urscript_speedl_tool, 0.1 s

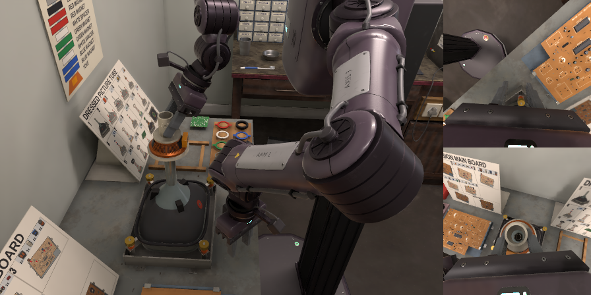R -121 470 679, -51 84 -18, -34 -1 94, 37. L 55 675 493, 0 100 1, -74 1 -68, 38. Base. Camera 834, 1 61 79, 100 -2 0

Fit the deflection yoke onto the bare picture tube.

speedl(in_tool([-0.048, 0.000, 0.072, 0.00, 0.00, 0.00]), a=5) # right
rq_move(200) # right
speedl(in_tool([0.000, 0.000, 0.000, 0.00, 0.00, 0.00]), a=5) # left
rq_move(167) # left
set_base([0.000, 0.000, 0.00])
